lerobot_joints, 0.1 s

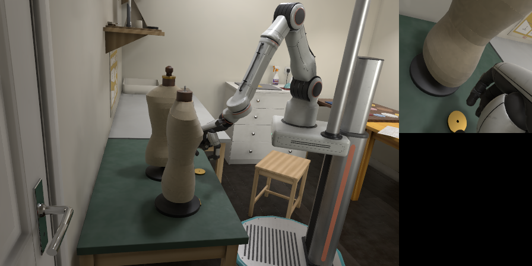R joints -48 29 125 -83 42 127, 473 281 92, 0 3 -100, 90 -44 -1, 31, tips 23 30 158, 23 103 160, 9 62 106, -14 57 94, -30 55 85. Torso joints 584. Base. Camera 280 1464 608, 17 -93 -32, -97 -21 8
{"j1.pos": -47.8, "j2.pos": 28.8, "j3.pos": 125.1, "j4.pos": -82.5, "j5.pos": 42.4, "j6.pos": 126.9, "grip.pos": 23, "thumb_x.pos": 22.9, "thumb_y.pos": 29.8, "thumb_z.pos": 158.2, "index_x.pos": 22.5, "index_y.pos": 102.8, "index_z.pos": 159.7, "middle_x.pos": 8.6, "middle_y.pos": 61.8, "middle_z.pos": 105.5, "ring_x.pos": -13.9, "ring_y.pos": 57.0, "ring_z.pos": 94.1, "little_x.pos": -30.2, "little_y.pos": 55.5, "little_z.pos": 84.7, "t1.pos": 583.7, "forward.pos": 0.0, "left.pos": 0.0, "turn_left.pos": 0.0}

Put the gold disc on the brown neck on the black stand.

{"j1.pos": -45.7, "j2.pos": 34.7, "j3.pos": 123.0, "j4.pos": -86.9, "j5.pos": 43.3, "j6.pos": 132.2, "grip.pos": 23, "thumb_x.pos": 22.9, "thumb_y.pos": 30.0, "thumb_z.pos": 158.2, "index_x.pos": 22.5, "index_y.pos": 102.8, "index_z.pos": 160.4, "middle_x.pos": 8.6, "middle_y.pos": 61.8, "middle_z.pos": 105.4, "ring_x.pos": -14.0, "ring_y.pos": 56.9, "ring_z.pos": 94.6, "little_x.pos": -29.4, "little_y.pos": 55.1, "little_z.pos": 84.3, "t1.pos": 583.8, "forward.pos": 0.0, "left.pos": -0.1, "turn_left.pos": 0.0}
